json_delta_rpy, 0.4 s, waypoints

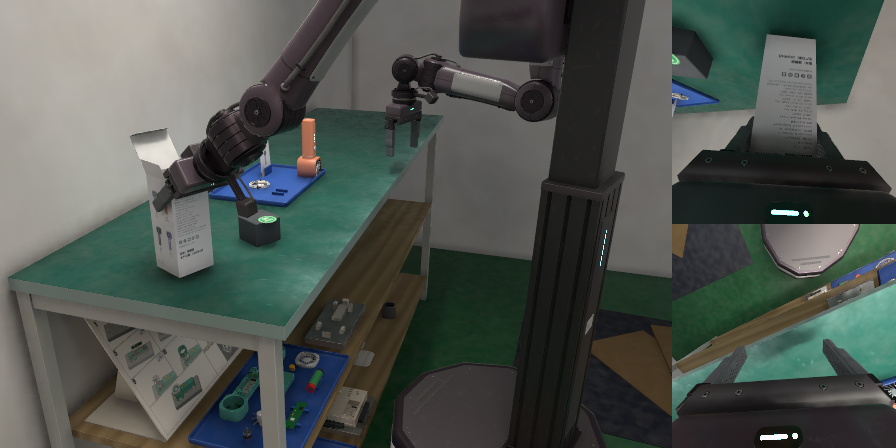R 410 -167 61, 0 0 -100, 0 100 0, 110. L 372 598 138, 78 -6 -62, 7 100 0, 71. Base. Camera -417 1181 473, 57 -73 -38, -79 -62 0

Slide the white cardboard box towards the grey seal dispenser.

{"right": {"position": {"x": 0.3, "y": 0.1, "z": -0.1}}, "left": {"position": {"x": -6.7, "y": -5.1, "z": -7.6}, "rotation": {"roll": -0.1, "pitch": 0.0, "yaw": -0.1}, "grip": 0.95}, "base": {"forward": -0.1, "left": -0.3, "turn_left": 0.0}}
